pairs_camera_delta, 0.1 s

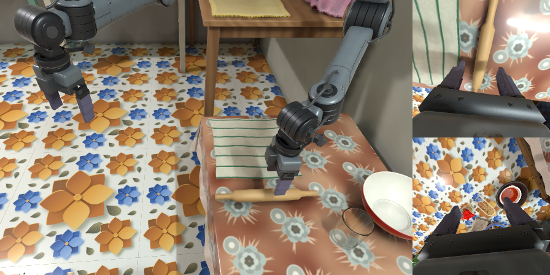R -334 -70 697, -4 71 70, 91 33 -27, 94. L 190 112 760, -4 71 70, 7 70 -71, 70. Base. Camera 698, 4 -71 -70

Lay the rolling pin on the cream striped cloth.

R: position x=+0 y=+0 z=+0 | L: position x=-2 y=+4 z=+4 rotation rx=+0.0 ry=-0.1 rz=-0.1 | base forward=+0 left=+0 turn_left=+0.0
